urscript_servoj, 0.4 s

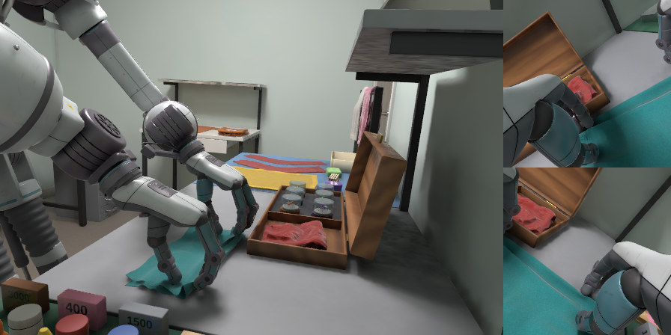R joints 74 70 -108 121 -2 -55 103, 538 -337 804, 17 -1 -99, 98 -14 17, 27, tips 21 36 153, 30 83 154, 5 83 154. L joints 49 20 -74 106 -2 -74 66, 579 -135 805, 17 -5 -98, -96 23 -18, 27, tips 21 -36 153, 30 -83 154, 6 -83 154. Torso joints 541. Camera 648 -844 1096, -3 98 -22, 100 5 6
servoj([1.2957, 1.2282, -1.8863, 2.1107, -0.0375, -0.9657, 1.8020]) # right
rq_move(198) # right
set_thumb([0.021, 0.036, 0.153]) # right
set_index([0.030, 0.083, 0.154]) # right
set_middle([0.005, 0.083, 0.154]) # right
servoj([0.8483, 0.3539, -1.2940, 1.8506, -0.0407, -1.2879, 1.1527]) # left
rq_move(197) # left
set_thumb([0.021, -0.036, 0.153]) # left
set_index([0.030, -0.083, 0.154]) # left
set_middle([0.006, -0.083, 0.154]) # left
set_torso([0.541])

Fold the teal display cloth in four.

servoj([1.2656, 1.2435, -1.8867, 2.1517, -0.0681, -0.9987, 1.8124]) # right
rq_move(179) # right
set_thumb([0.021, 0.027, 0.155]) # right
set_index([0.030, 0.084, 0.154]) # right
set_middle([0.006, 0.083, 0.154]) # right
servoj([0.8202, 0.3677, -1.3015, 1.8966, -0.0644, -1.3199, 1.1569]) # left
rq_move(180) # left
set_thumb([0.022, -0.028, 0.154]) # left
set_index([0.030, -0.084, 0.155]) # left
